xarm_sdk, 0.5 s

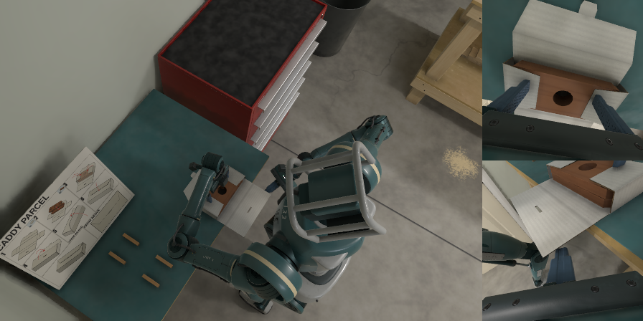R 252 -115 -21, 25 79 -56, 95 -31 0, 0. L 397 20 47, -13 -2 -99, 16 -99 0, 110. Base. Camera 72 446 1491, 21 -36 -91, -76 -64 8
right.set_servo_cartesian([251.9, -114.6, -21.2, 179.7, -55.6, 72.4])
right.set_gripper_position(0)
left.set_servo_cartesian([397.4, 19.7, 47.1, -179.8, 7.7, 8.9])
left.set_gripper_position(849)
base.move(0.0, 0.0, 0.0)

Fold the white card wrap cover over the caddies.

right.set_servo_cartesian([258.9, -100.2, 42.3, 179.9, -55.6, 72.2])
left.set_servo_cartesian([397.9, 20.6, 41.5, -179.7, 7.7, 9.0])
left.set_gripper_position(850)
base.move(-0.2, -0.2, 0.0)
